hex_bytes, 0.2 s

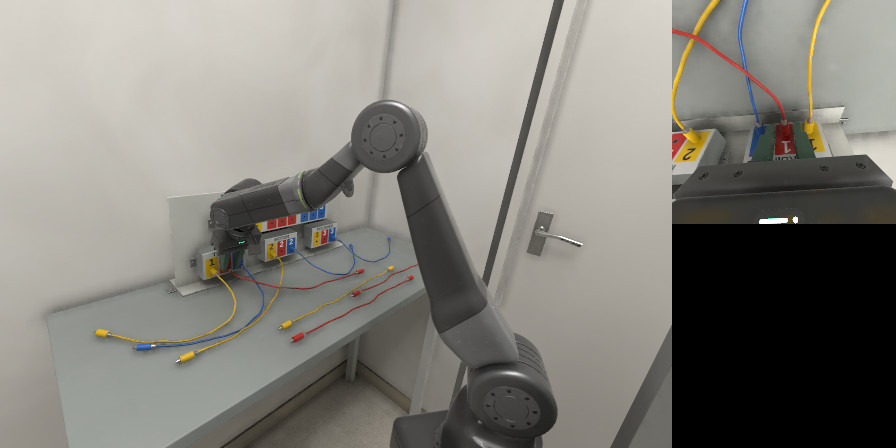R -254 378 738, -30 90 31, -71 0 -70, 24. Base. Camera 1298, 2 31 95, 100 -8 0

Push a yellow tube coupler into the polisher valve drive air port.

84B73C737845800891CE0800800800
